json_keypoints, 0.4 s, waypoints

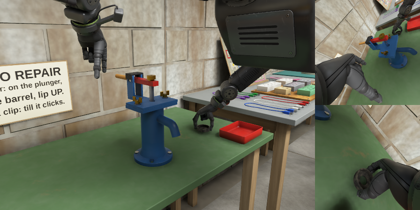R 548 -260 22, 1 0 -100, 87 49 0, 53, tips 13 8 105, 19 76 107, 5 72 105, -8 34 49, -18 34 44. L 410 246 331, 0 0 -100, -86 52 0, 61, tips 13 11 103, 13 -89 104, 6 -36 62, -8 -34 55, -18 -33 50. Base. Camera -193 462 414, 81 -52 -27, -55 -84 -2
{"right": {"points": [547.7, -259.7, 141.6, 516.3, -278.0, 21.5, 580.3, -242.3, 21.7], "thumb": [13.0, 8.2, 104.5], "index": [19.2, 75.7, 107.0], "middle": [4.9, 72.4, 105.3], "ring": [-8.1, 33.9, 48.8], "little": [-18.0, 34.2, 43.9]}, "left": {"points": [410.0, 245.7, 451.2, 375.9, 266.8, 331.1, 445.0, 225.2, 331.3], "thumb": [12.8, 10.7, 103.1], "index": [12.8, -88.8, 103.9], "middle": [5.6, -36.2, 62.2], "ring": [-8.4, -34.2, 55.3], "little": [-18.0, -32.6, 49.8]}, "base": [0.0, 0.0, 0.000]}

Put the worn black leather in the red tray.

{"right": {"points": [545.6, -261.5, 201.7, 520.6, -276.0, 81.6, 571.8, -247.5, 81.8], "thumb": [12.5, 23.1, 102.9], "index": [19.2, 74.5, 107.1], "middle": [4.9, 59.0, 102.9], "ring": [-8.1, 34.9, 47.8], "little": [-17.8, 34.4, 43.5]}, "left": {"points": [409.9, 245.3, 451.3, 375.9, 266.6, 331.2, 444.9, 225.1, 331.3], "thumb": [12.8, 10.2, 103.5], "index": [12.8, -88.2, 103.9], "middle": [5.7, -36.4, 61.7], "ring": [-8.4, -34.1, 55.4], "little": [-17.3, -32.5, 49.6]}, "base": [0.1, 0.0, 0.000]}
